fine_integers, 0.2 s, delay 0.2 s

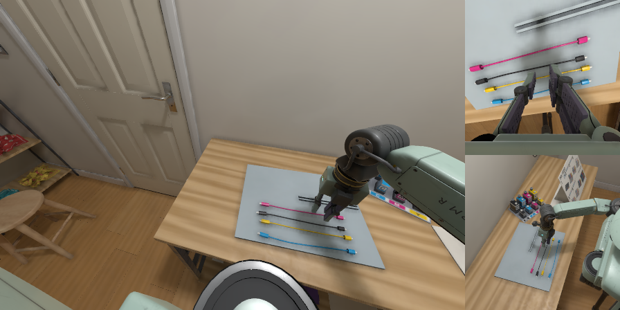R 533 -149 95, 0 1 -100, -12 -99 -1, 22. Base. Head 19 43. Camera 234 26 523, 69 24 -68, 33 -95 0
53254,-14949,9497,-31302,1908,29,2216,0,0,0,3315,7489

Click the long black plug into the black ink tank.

53301,-14864,9469,-31312,1884,20,2216,-1160,7156,0,3315,7490
